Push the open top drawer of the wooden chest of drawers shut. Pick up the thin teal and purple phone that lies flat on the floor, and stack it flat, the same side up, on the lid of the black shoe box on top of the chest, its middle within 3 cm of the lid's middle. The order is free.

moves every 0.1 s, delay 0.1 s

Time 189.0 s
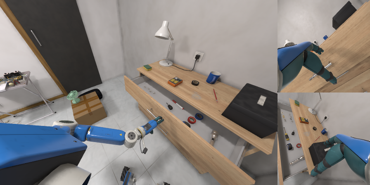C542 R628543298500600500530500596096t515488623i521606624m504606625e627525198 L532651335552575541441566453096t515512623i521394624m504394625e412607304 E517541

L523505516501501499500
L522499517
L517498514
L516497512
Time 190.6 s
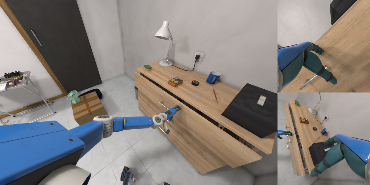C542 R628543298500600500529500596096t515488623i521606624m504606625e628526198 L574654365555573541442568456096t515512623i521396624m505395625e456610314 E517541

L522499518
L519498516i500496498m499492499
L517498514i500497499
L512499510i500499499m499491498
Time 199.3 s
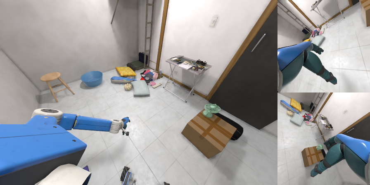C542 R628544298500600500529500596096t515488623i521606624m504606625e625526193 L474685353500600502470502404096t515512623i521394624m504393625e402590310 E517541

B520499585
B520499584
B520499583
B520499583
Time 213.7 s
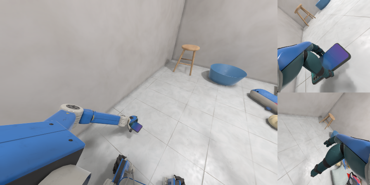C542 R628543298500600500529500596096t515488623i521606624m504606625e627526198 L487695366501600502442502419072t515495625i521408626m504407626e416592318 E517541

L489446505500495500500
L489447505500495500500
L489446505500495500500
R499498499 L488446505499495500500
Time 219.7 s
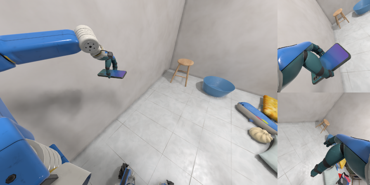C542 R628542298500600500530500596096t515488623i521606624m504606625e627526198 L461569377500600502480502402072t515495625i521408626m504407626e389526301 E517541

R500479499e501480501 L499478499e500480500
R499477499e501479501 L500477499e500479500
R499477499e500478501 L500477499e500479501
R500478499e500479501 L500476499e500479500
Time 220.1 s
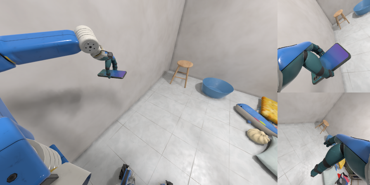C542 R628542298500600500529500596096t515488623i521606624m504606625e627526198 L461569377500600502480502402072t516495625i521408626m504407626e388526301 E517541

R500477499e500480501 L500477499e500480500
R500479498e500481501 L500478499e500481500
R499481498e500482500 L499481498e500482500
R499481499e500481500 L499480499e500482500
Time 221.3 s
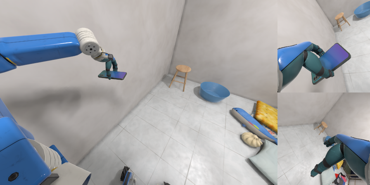C542 R628544298500600500529500596096t515488623i521606624m504606625e627526197 L461571377500600502480502402072t516495625i521408626m504407626e388526301 E517541

R499496499e500498501
hold
hold
hold
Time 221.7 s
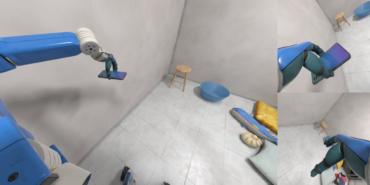C542 R628543298500600500530500596096t515488623i521606624m504606625e627525197 L461571377500600502480502402072t516495625i521408626m504407626e388525301 E517541

hold
B499500501
B496501506
B491503514
B486504521
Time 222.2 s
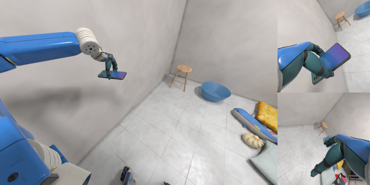C542 R628544298500600500529500596096t515488623i521606624m504606625e626525197 L460571377500600502480502402072t516495625i521408626m504407626e388525301 E517541

B481505528
L497497498t500479498i500515500 B475506536
B470508544
B466508550
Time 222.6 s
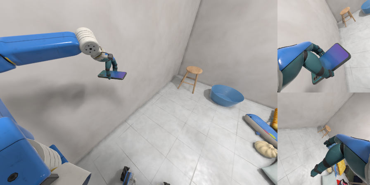C542 R628543298500600500529500596096t515488623i521606624m504606625e627525196 L460571377500600502480502402072t515495625i521408626m504407626e390525304 E517541

B462509556
B458510562
B454510568
B451510572
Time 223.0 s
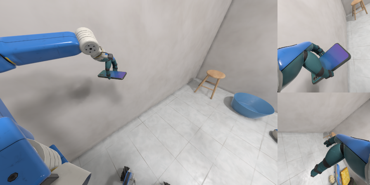C542 R628543298500600500529500596096t515488623i521606624m504606625e627525195 L461571377500600502480502402072t515495625i521408626m504407626e392525305 E517541

B449511574
B446512579
B445512581
B445512581
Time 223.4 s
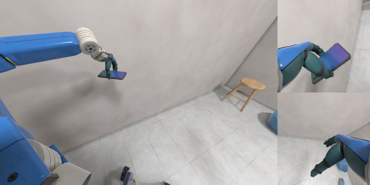C542 R628543298500600500529500596096t515488623i521606624m504606625e628525196 L461571377501600502480502402072t515495625i521408626m504407626e393525306 E517541

B443512583
Lt502479499 B444511582
B445511581
B445512581
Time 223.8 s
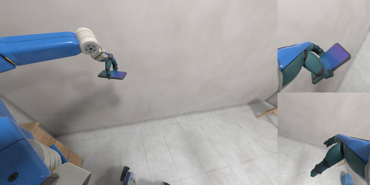C542 R628543298500600500529500596096t515488623i521606624m504606625e629525195 L461571377501600502480502402072t515495625i521408626m504407626e394525307 E517541

B448512576
B449511574
B452510571
B456510566
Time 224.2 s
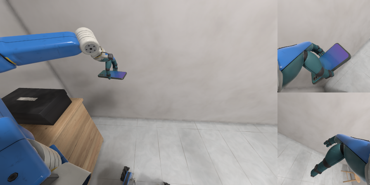C542 R628543298500600500529500596096t515488623i521606624m504606625e629525196 L461571377501600502480502402072t515495625i521409626m504407626e393525306 E517541

B459510561
B462509555
B466508549
B472507541
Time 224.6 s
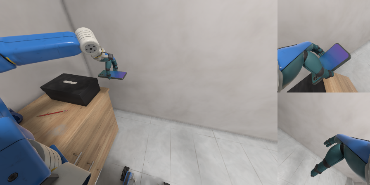C542 R628543298500600500529500596096t515488623i521606624m504606625e628525196 L461571377501600502480502402072t515495625i521409626m504407626e392525305 E517541

B478505534
B482504527
B487503519
B493502511
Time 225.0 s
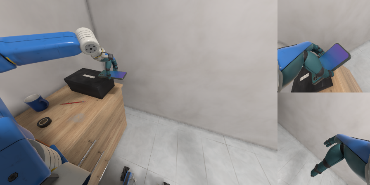C542 R628543298500600500529500596096t515488623i521606624m504606625e628525197 L461571377501600502480502402072t515495625i521409626m504407626e390525302 E517541

Lt503479499i499515500
hold
hold
hold
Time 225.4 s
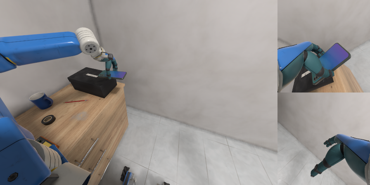C542 R628543298500600500529500596096t515488623i521606624m504606625e627525197 L461571377500600502480502402072t516495625i521408626m504407626e388525301 E517541

hold
hold
hold
hold
L483501511500497500500t500479499m500504500
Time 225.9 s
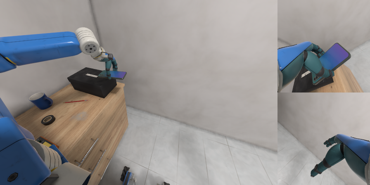C542 R628543298500600500529500596096t515488623i521606624m504606625e627525197 L461571377500600502480502402072t517495625i521408626m504408626e388525301 E517541

L466503523500493500500
L456504529500492500500
L457504529500492500500
L458504529501492500500
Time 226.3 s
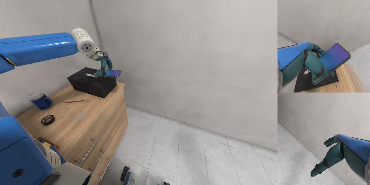C542 R628543298500600500529500596096t515488623i521606624m504606625e627525197 L449572385500600501488501401072t516495625i521408626m504407626e387526300 E517541

L459504528501491500500
L458504528501491500500
L458504528500492500500
L459504529500492500500e507502511
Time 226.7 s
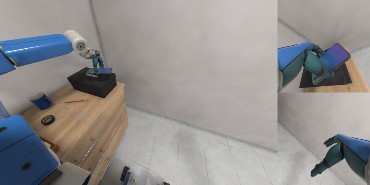C542 R628543298500600500529500596096t515488623i521606624m504606625e627525197 L432575398500600502500502400072t516495625i521408626m504407626e387528301 E517541

L460504529501492501500
L460504528501492501500
L462507525501492500500
L473511518501494500500
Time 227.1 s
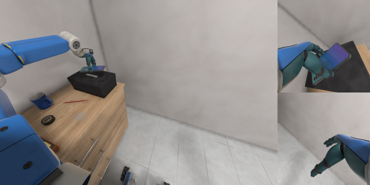C542 R628543298500600500529500596096t515488623i521606624m504606625e627525197 L414578410500600501512501401072t516495625i521408626m504407626e390530306 E517541

L485517510
L495522503
L498524499
L501519498
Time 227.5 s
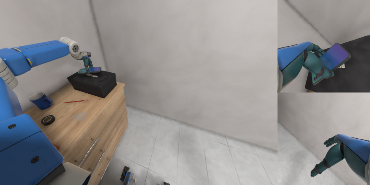C542 R628543298500600500529500596096t515488623i521606624m504606625e627525197 L406586416500600501517501401072t516495625i521408626m504407626e392534309 E517541

L501513499
L501510499
L500508498
L500504498
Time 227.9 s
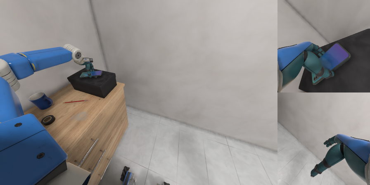C542 R628543298500600500529500596096t515488623i521606624m504606625e627525197 L406593416500600502517502401072t516495625i521408626m504407626e392536310 E517541

hold
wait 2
L500501499
L500503499
hold
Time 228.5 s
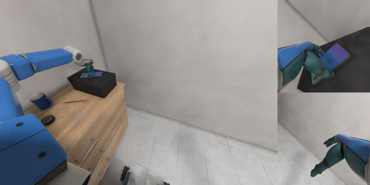C542 R628543298500600500529500596096t515488623i521606624m504606625e627525197 L406595416500600502517502401072t516495625i521408626m504407626e392537310 E517541

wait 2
L500501499t500489500i500508501m500502500
L500498499t501500500i500500501m500500501
Lt500502500i500498500m500498500
Lt500504500i500496500m500496500
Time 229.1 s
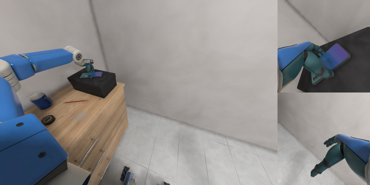C542 R628543298500600500529500596096t515488623i521606624m504606625e627525198 L406595416500600502517502401073t515495625i521407626m504406626e392537310 E517541

L500498499t500512499i500491499m500489499
L500497499t500517498i500491499m500489499
L500491499t500513498i500492498
L500484499t500506499i500496499
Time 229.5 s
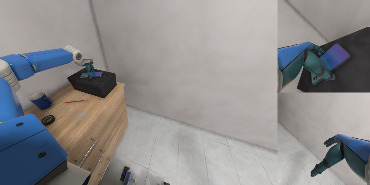C542 R628543298500600500529500596096t515488623i521606624m504606625e627525197 L406594416500600502517502401094t515507624i521398625m504397626e392537310 E517541

L500471499
L500461497e502487498
L501456490
L503458481
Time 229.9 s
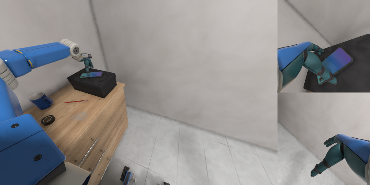C542 R628543298500600500529500596096t515488623i521606624m504606625e627525197 L406584416500600502517502401096t515513623i521394624m504394625e392533309 E517541

L505461470
L506464462
L506466457
L507469459
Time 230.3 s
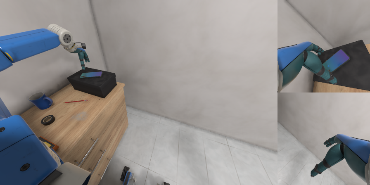C542 R628543298500600500529500596096t515488623i521606624m504606625e627525197 L408568405500600502517502401096t515513623i521394624m504394625e387527300 E517541

L505480474
L502492490
hold
hold
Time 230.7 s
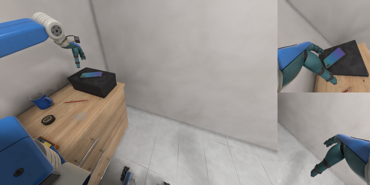C542 R628543298500600500529500596096t515488623i521606624m504606625e627525198 L410560394500600503517503401096t515513623i521394624m504394625e383525292 E517541

hold
hold
hold
hold
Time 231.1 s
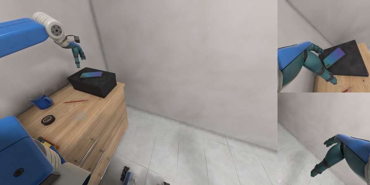C542 R628543298500600500529500596096t515488623i521606624m504606625e627525198 L410560394500600502517502401096t515513623i521394624m504394625e383525292 E517541

hold
hold
hold
hold
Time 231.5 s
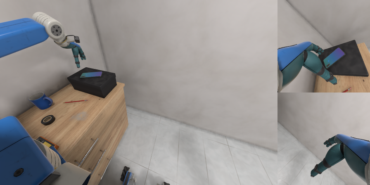C542 R628543298500600500529500596096t515488623i521606624m504606625e627525197 L410560394500600502517502401096t515513623i521394624m504394625e383525292 E517541

hold
hold
hold
hold
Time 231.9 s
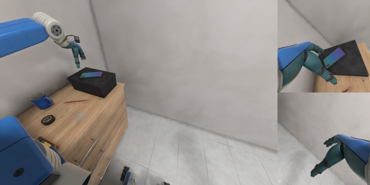C542 R628543298500600500529500596096t515488623i521606624m504606625e627525198 L410560394500600502517502401096t515513623i521394624m504394625e383525292 E517541

done
